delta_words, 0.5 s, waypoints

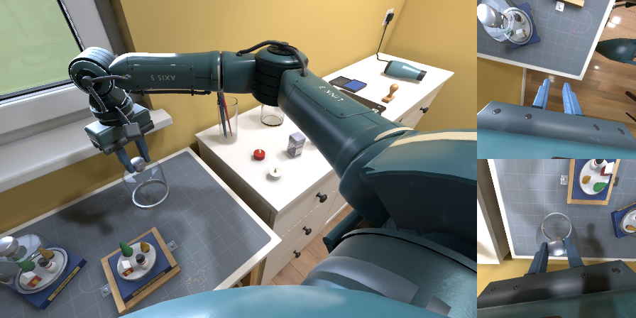R -232 354 359, 0 100 0, -59 0 -81, 32. L -396 333 12, 0 100 0, 64 0 -77, 26. Base. Camera 530, 0 69 72, 100 0 0

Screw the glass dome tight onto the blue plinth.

R right 8 up 73 near 164 ccw 34 close 32 L right 0
